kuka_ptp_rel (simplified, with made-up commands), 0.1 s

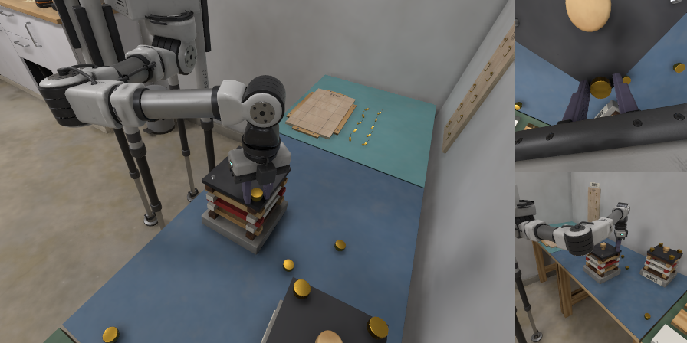R joints 62 94 -81 104 -84 98 -117, 723 -87 193, 0 0 -100, 35 94 0, 34. Torso joints 653. Base. Camera 985 -347 613, -52 51 -69, 66 75 6

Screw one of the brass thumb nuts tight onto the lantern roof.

PTP_REL {A1 -0.10, A2 -0.26, A3 0.24, A4 0.00, A5 -0.19, A6 0.32, A7 -11.62}
